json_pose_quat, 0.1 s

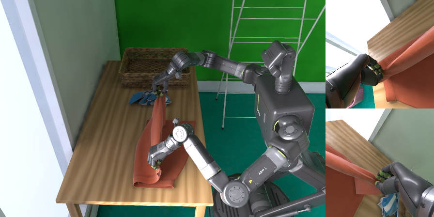R 589 -184 223, 0 0 -100, 100 2 0, 2, tips 18 43 122, 23 61 125, 3 59 125, -12 54 122, -28 56 109. L 596 190 113, 0 0 -100, -100 -7 0, 0, tips 16 -44 122, 20 -59 126, 4 -58 125, -12 -53 122, -28 -55 109. Base. Camera 569 1017 1080, 0 -78 -62, -100 0 0
{"right": {"position": [0.589, -0.184, 0.223], "rotation": [0.000, 0.702, 0.712, 0.003], "gripper": 0.002, "thumb": [0.018, 0.043, 0.122], "index": [0.023, 0.061, 0.125], "middle": [0.003, 0.059, 0.125], "ring": [-0.012, 0.054, 0.122], "little": [-0.028, 0.056, 0.109]}, "left": {"position": [0.596, 0.190, 0.113], "rotation": [0.001, -0.731, 0.683, 0.000], "gripper": 0.000, "thumb": [0.016, -0.044, 0.122], "index": [0.020, -0.059, 0.126], "middle": [0.004, -0.058, 0.125], "ring": [-0.012, -0.053, 0.122], "little": [-0.028, -0.055, 0.109]}, "base": [0.000, 0.000, 0.000]}

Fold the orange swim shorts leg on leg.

{"right": {"position": [0.592, -0.185, 0.222], "rotation": [-0.001, 0.702, 0.713, 0.002], "gripper": 0.000, "thumb": [0.019, 0.067, 0.110], "index": [0.020, 0.044, 0.119], "middle": [0.004, 0.051, 0.121]}, "left": {"position": [0.599, 0.190, 0.111], "rotation": [-0.001, -0.731, 0.683, 0.002], "thumb": [0.019, -0.069, 0.109], "index": [0.020, -0.041, 0.119], "middle": [0.005, -0.050, 0.122]}, "base": [0.001, 0.000, 0.000]}
